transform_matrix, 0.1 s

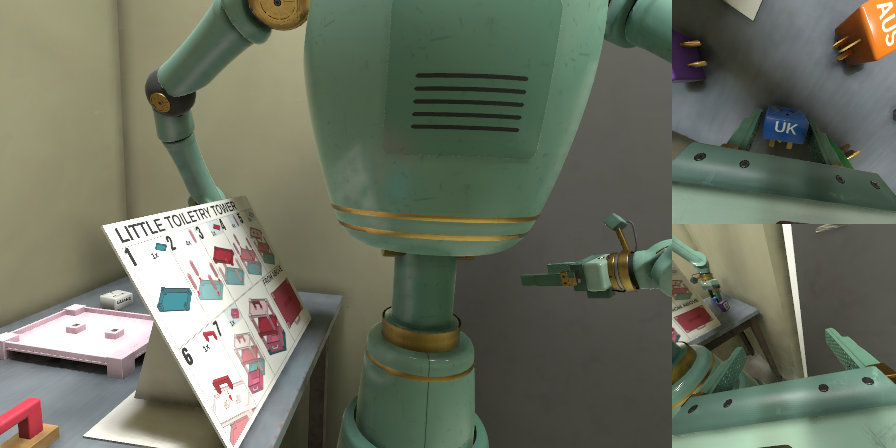R 146 -257 140, 71 65 -28, 68 -73 3, 110. L 312 468 25, -14 -3 -99, -19 98 0, 60. Base. Camera -631 124 346, 99 3 -16, 4 -100 4
right matrix: 0.186 0.683 0.706 0.146 0.211 -0.730 0.650 -0.257 0.960 0.028 -0.280 0.140; gripper: 0.110
left matrix: -0.971 -0.191 -0.144 0.312 -0.190 0.982 -0.026 0.468 0.147 0.002 -0.989 0.025; gripper: 0.060
base: 0.000 0.000 0.000

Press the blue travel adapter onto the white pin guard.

right matrix: 0.186 0.683 0.706 0.146 0.211 -0.730 0.650 -0.257 0.960 0.028 -0.280 0.141
left matrix: -0.981 -0.192 -0.031 0.311 -0.192 0.981 0.002 0.468 0.030 0.008 -1.000 0.024
